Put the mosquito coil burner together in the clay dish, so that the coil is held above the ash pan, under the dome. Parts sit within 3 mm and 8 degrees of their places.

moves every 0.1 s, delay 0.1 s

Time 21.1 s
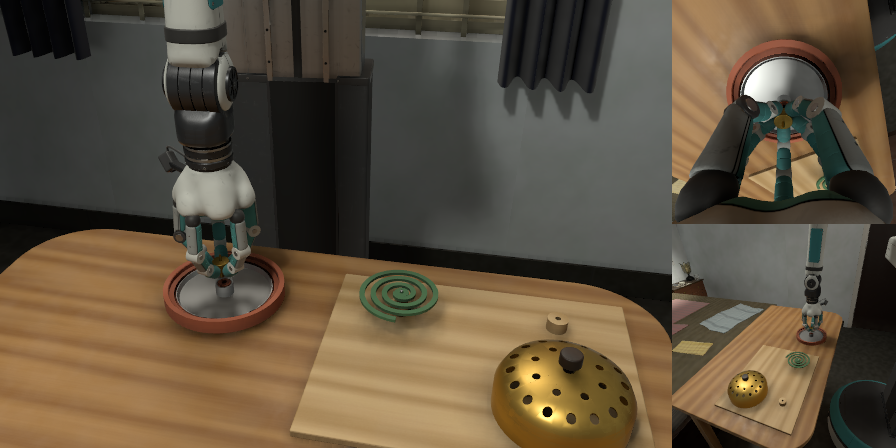C531 R460628438500600500599500485017t500483646i515495646m510513647r490513647l484495646e463465455

R500500501
R501502502
R501505502
R500507501
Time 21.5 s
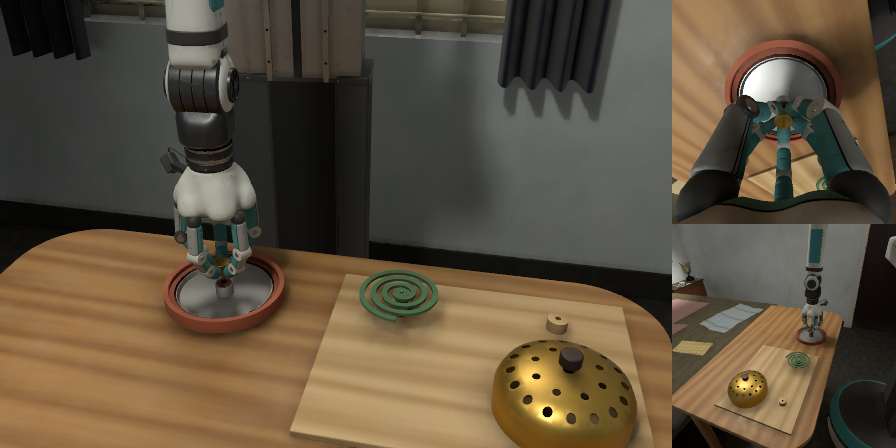C531 R460629438500600500599500485017t500483646i515495646m510513647r490513647l484495646e463466454

R499507501
R499507501
R499506501
R500505501
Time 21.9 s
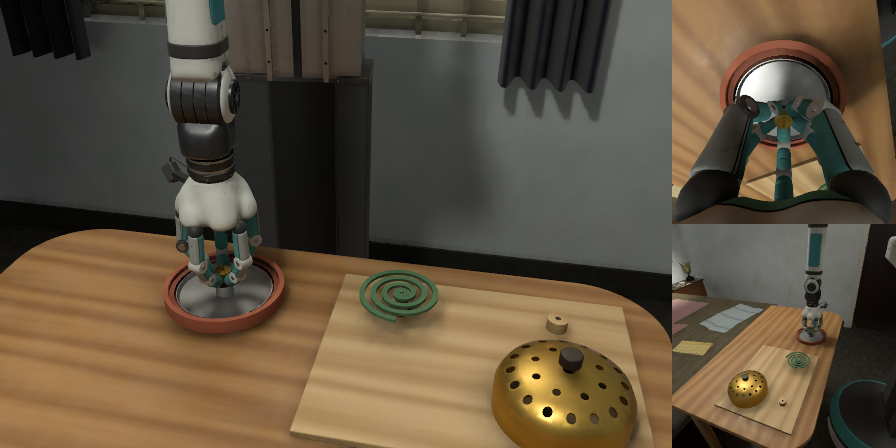C531 R460633438500600500599500485017t500483646i515495646m510513647r490513647l484495646e463469453

hold
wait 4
R499500501
hold
R500500501i483505490m489484489l517505489
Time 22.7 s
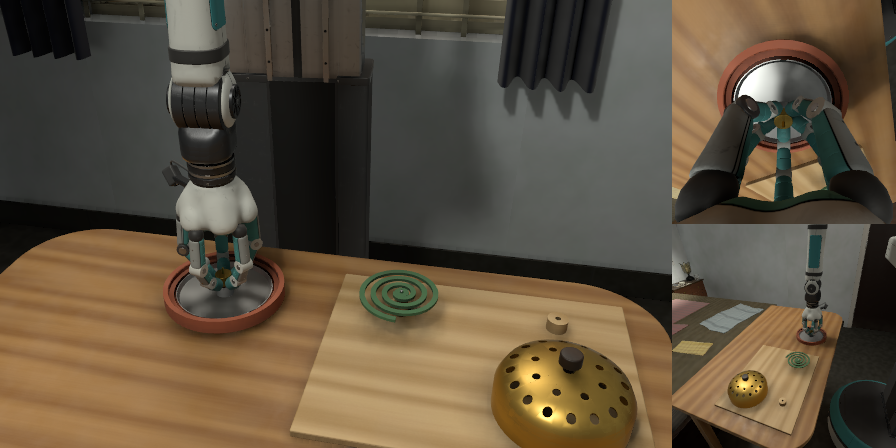C531 R460634438500600500599500485017t500483646i515495646m510513647r490513647l484495646e463470453

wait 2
Rt500510494i487504493m492488492r508488492l513504492
Rt500504499i495501498m497496498r503496498l505501498
Rt500499500i501500500m500501500r500501500l500500501
Rl499500500
R499500501m501501500r500501500
R499498501t500499499i501500499r500501499l499500499
